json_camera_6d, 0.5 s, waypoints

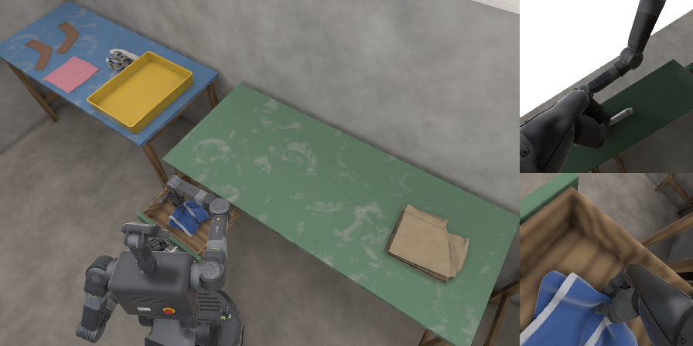R -434 184 2005, 36 72 60, -72 -20 67, 5, tips 15 28 126, 21 49 125, 4 48 125, -12 44 120, -28 49 109. L -479 367 1881, 72 -36 60, -20 71 67, 0, tips 16 -39 123, 22 -48 125, 4 -44 121, -12 -47 121, -27 -46 107. Base. Camera 2458, -6 -55 -83
{"right": {"position": [-0.434, 0.184, 2.005], "rotation": [-0.598, 0.668, -0.443, -0.716, -0.197, 0.670], "gripper": 0.005, "thumb": [0.015, 0.028, 0.126], "index": [0.021, 0.049, 0.125], "middle": [0.004, 0.048, 0.125], "ring": [-0.012, 0.044, 0.120], "little": [-0.028, 0.049, 0.109]}, "left": {"position": [-0.479, 0.367, 1.881], "rotation": [0.664, 0.602, -0.443, -0.200, 0.715, 0.670], "gripper": 0.000, "thumb": [0.016, -0.039, 0.123], "index": [0.022, -0.048, 0.125], "middle": [0.004, -0.044, 0.121], "ring": [-0.012, -0.047, 0.121], "little": [-0.027, -0.046, 0.107]}, "base": [0.000, 0.000, 0.000]}

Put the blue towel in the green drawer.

{"right": {"position": [-0.445, 0.185, 2.019], "rotation": [-0.601, 0.669, -0.437, -0.669, -0.121, 0.734], "gripper": 0.000, "thumb": [0.021, 0.076, 0.101], "index": [0.018, 0.024, 0.112], "middle": [0.005, 0.036, 0.119], "ring": [-0.012, 0.043, 0.119], "little": [-0.028, 0.049, 0.109]}, "left": {"position": [-0.480, 0.367, 1.881], "rotation": [0.667, 0.600, -0.441, -0.203, 0.716, 0.668], "gripper": 0.000, "thumb": [0.019, -0.071, 0.107], "index": [0.018, -0.025, 0.112], "middle": [0.005, -0.043, 0.120], "ring": [-0.012, -0.047, 0.121], "little": [-0.025, -0.043, 0.106]}, "base": [0.000, 0.000, 0.000]}
